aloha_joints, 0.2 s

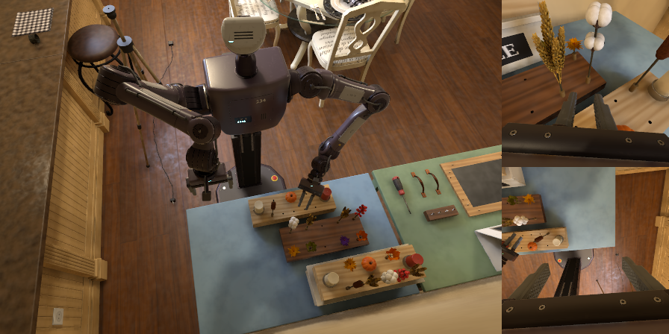R joints 160 35 -131 115 -75 51 156, 403 -184 576, 0 0 -100, 0 -100 0, 110. L joints 30 71 -98 112 24 -9 -128, 385 187 148, 64 -49 -59, -60 -80 0, 26. Torso joints 908. Base. Camera 816 -112 1486, -45 7 -89, 19 98 -3
[0.519, 1.242, -1.714, 1.949, 0.411, -0.151, -2.241, 0.24, 2.792, 0.606, -2.293, 2.000, -1.312, 0.887, 2.715, 1.00, 0.908, 0.000, 0.000, 0.000]

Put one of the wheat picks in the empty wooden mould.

[0.526, 1.166, -1.730, 1.855, 0.508, -0.237, -2.151, 0.24, 2.793, 0.606, -2.293, 2.000, -1.313, 0.887, 2.715, 1.00, 0.908, 0.000, 0.000, 0.000]
